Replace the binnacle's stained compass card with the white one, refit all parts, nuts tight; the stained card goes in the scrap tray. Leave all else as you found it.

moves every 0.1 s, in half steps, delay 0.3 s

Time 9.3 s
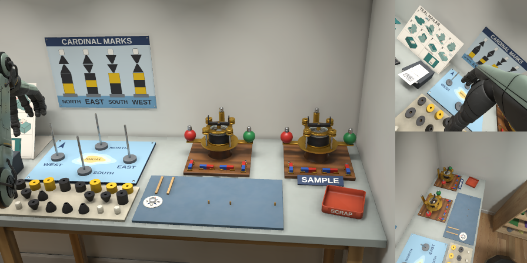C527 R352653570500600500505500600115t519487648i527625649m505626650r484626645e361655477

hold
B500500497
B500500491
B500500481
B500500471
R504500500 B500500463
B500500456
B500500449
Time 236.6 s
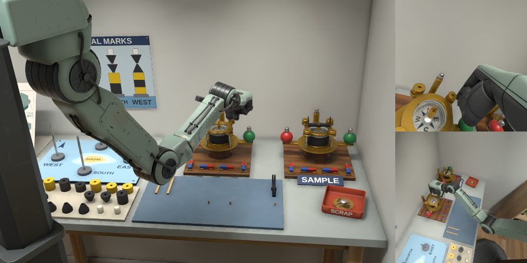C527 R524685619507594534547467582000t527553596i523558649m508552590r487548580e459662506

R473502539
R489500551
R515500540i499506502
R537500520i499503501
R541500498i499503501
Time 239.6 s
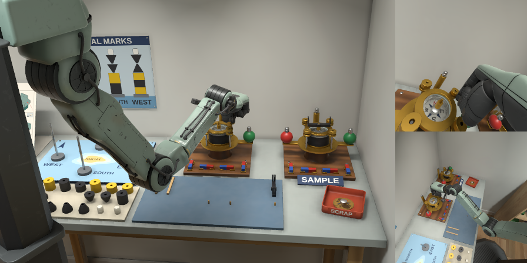C527 R521685617507594534547467582000t527553596i523557649m508552590r487548580e457664504

hold
R482500508
R467500520
R468500539
R487500553i499503501
R514500542i499505502
R537502520i499505502
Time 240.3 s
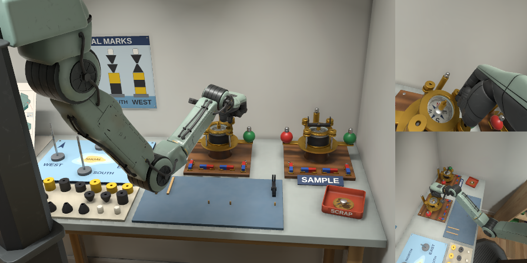C527 R517685619507594534547467582000t527552597i524555648m508552590r487548580e456664506

R539500498i499504501
R533498480
R525498467
R515500459
R491502460i500498499
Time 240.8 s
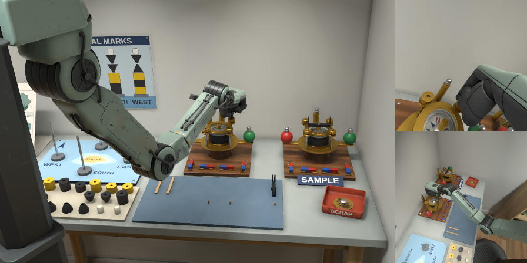C527 R521685627507594534547467582000t527553596i523560650m508552590r487548580e459660511

R471502470i500498499
R462500492
R462500516
R473500539
R489500551
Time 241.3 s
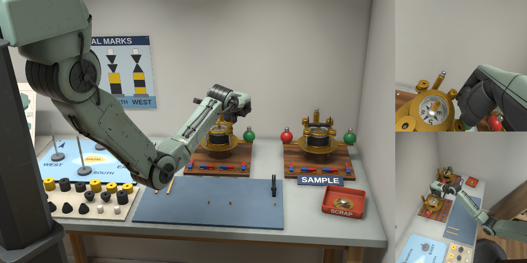C527 R522685617507594534547467582000t527553596i523557649m508552590r487548580e458664504

R514500542i499503501
R538500525i499504501
R540500517i499504501
R537496516
R523476507i499504501
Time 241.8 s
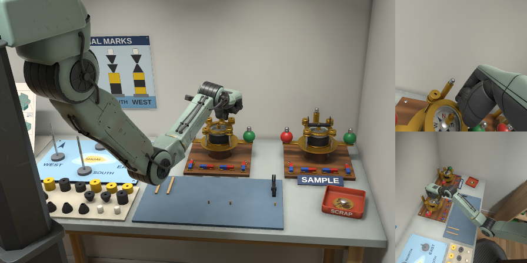C527 R517685626507594534547467582000t527552597i524554648m508552590r487548580e458660510

R505460491i500503501
R493468457i500502501
R487486420
R488494401
R489500398
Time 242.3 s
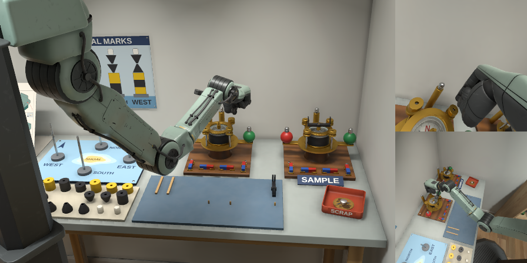C527 R523679627507594534547467582000t527552597i523557649m508552590r487548580e461659511

R487506403i500499500
R487512414
R491524443
R497534475
R500526496
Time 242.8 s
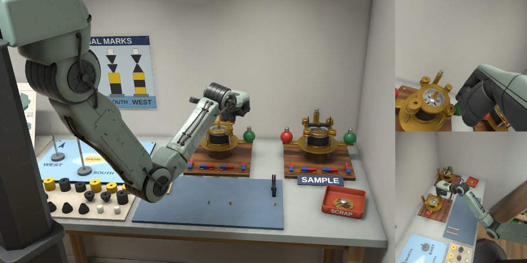C527 R520679601508594534547466581000t527553596i523558649m508552590r487548580e453670492

hold
hold
hold
R479500509
R462500522
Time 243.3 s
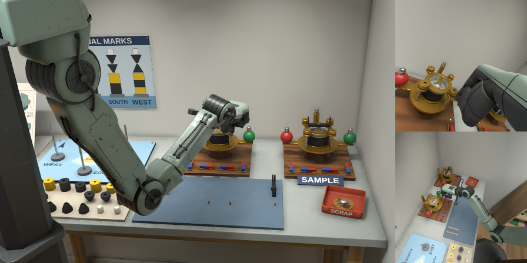C527 R519684596507594534547467582000t527553596i523557649m508552590r487548580e451671489

R466500539
R485502552i499503501
R514502544i499504502
R536502522i499505502
R541500498
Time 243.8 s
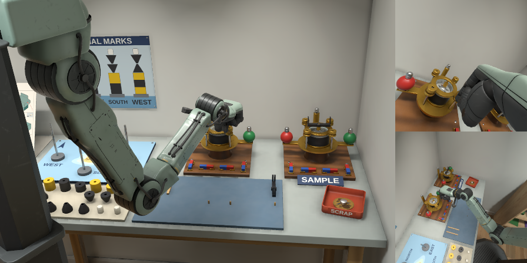C527 R513684601507594534547467582000t527552597i524552647m508552590r487548580e449671492

R537500480i499506502
R528498466
R513498460i500501500
R492500465i500499500
R474500473i500498500
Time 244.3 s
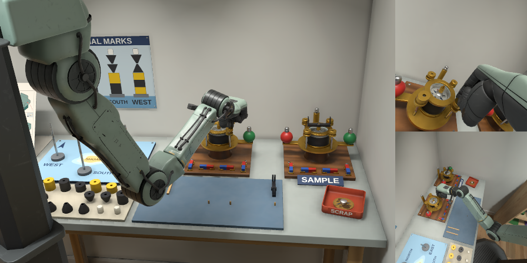C527 R519684604507594534547467582000t527553596i522562650m508552590r487548580e453669495

R463502490
R460502515
R465502542i501495498
R482502559i500499500
R512502547i500501500
